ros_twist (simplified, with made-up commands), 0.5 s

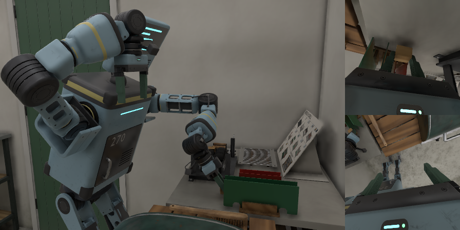R 325 -266 441, 0 0 -100, 0 -100 0, 110. L 520 70 51, 55 17 -82, -30 95 0, 40. Base. Camera 772 -968 532, -41 90 -18, 91 41 -2

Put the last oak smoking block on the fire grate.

right_twist: {linear: {x: 0.000, y: 0.000, z: 0.000}, angular: {x: 0.00, y: 0.00, z: 0.00}}
right_gripper: {position: 0.110}
left_twist: {linear: {x: -0.008, y: 0.021, z: 0.144}, angular: {x: -0.01, y: 0.00, z: 0.34}}
left_gripper: {position: 0.037}
cmd_vel: {linear: {x: 0.000, y: 0.000}, angular: {z: 0.000}}
